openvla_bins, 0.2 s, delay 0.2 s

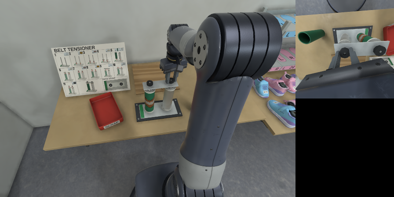R 113 -89 697, 1 63 77, -93 30 -23, 30. Base. Head -8 51. Camera 729, 0 -63 -78

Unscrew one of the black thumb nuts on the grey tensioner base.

128 128 128 127 75 64 45 128 128 128 128 128
